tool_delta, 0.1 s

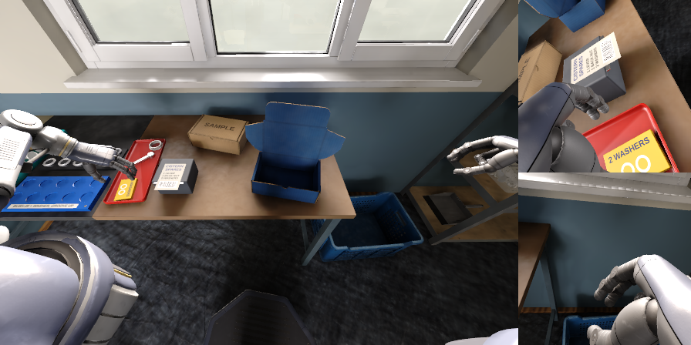R 518 359 328, -44 86 24, 35 -9 93, 29, tips 14 25 124, 24 69 126, 6 69 125, -10 40 66, -22 39 59. L -471 487 384, 1 100 0, -98 1 -21, 77, tips 15 -1 124, 24 -93 125, 7 -93 125, -10 -40 66, -21 -39 59. Base. Head 10 50. Camera 576, 0 77 64, 100 0 0

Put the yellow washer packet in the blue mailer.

R500500500500500500499t500500500i500500500m500500500r500500500l500500500 L498507503499500501501t500500501m500499500r500501500l500500500 B500500500 E500500
